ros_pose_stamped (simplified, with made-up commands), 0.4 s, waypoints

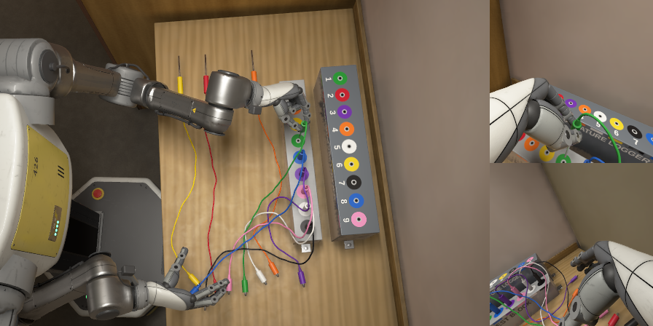R 407 -113 213, 54 67 -50, 78 -63 0, 104, tips 9 -10 133, 25 112 135, 7 113 135, -11 113 131. L 638 246 230, 51 -49 -71, -70 -72 0, 2, tips 16 -37 135, 17 -63 136, 7 -48 67, -11 -47 60. Base. Camera 512 -169 1460, -1 24 -97, 100 2 -1
right_pose: {position: {x: 0.4074, y: -0.1127, z: 0.2125}, orientation: {x: -0.783, y: -0.374, z: -0.449, w: 0.214}}
right_gripper: {position: 0.1037}
right_thumb: {thumb_x: 0.0088, thumb_y: -0.0100, thumb_z: 0.1331}
right_index: {index_x: 0.0249, index_y: 0.1123, index_z: 0.1349}
right_middle: {middle_x: 0.0065, middle_y: 0.1127, middle_z: 0.1353}
right_ring: {ring_x: -0.0114, ring_y: 0.1131, ring_z: 0.1313}
left_pose: {position: {x: 0.6385, y: 0.2458, z: 0.2297}, orientation: {x: 0.856, y: -0.348, z: 0.355, w: 0.143}}
left_gripper: {position: 0.0025}
left_thumb: {thumb_x: 0.0162, thumb_y: -0.0368, thumb_z: 0.1349}
left_index: {index_x: 0.0170, index_y: -0.0626, index_z: 0.1356}
left_middle: {middle_x: 0.0072, middle_y: -0.0483, middle_z: 0.0674}
left_ring: {ring_x: -0.0112, ring_y: -0.0466, ring_z: 0.0598}
base: {forward: 0.0000, left: 0.0000, turn_left: 0.000}

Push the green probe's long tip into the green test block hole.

right_pose: {position: {x: 0.4074, y: -0.1128, z: 0.2125}, orientation: {x: -0.783, y: -0.374, z: -0.449, w: 0.215}}
right_index: {index_x: 0.0249, index_y: 0.1122, index_z: 0.1349}
right_middle: {middle_x: 0.0065, middle_y: 0.1127, middle_z: 0.1354}
right_ring: {ring_x: -0.0114, ring_y: 0.1130, ring_z: 0.1314}
left_pose: {position: {x: 0.6379, y: 0.2462, z: 0.2003}, orientation: {x: 0.854, y: -0.346, z: 0.359, w: 0.148}}
left_gripper: {position: 0.0000}
left_thumb: {thumb_x: 0.0172, thumb_y: -0.0518, thumb_z: 0.1299}
left_index: {index_x: 0.0190, index_y: -0.0486, index_z: 0.1306}
left_middle: {middle_x: 0.0071, middle_y: -0.0484, middle_z: 0.0675}
left_ring: {ring_x: -0.0111, ring_y: -0.0458, ring_z: 0.0604}
